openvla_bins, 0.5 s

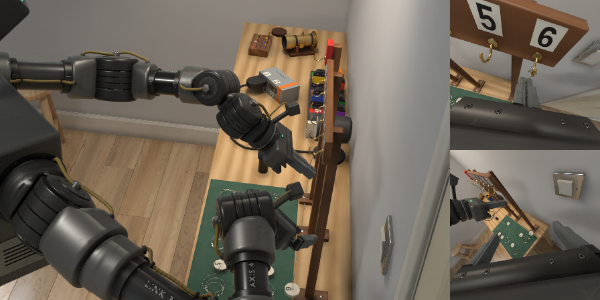R 119 130 1418, 46 6 89, 68 62 -40, 110. L 183 47 1630, 74 56 37, -4 59 -81, 2. Camera 2112, 6 -81 -58

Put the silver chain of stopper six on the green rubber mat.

128 128 128 128 128 128 255 112 117 122 128 128 128 0
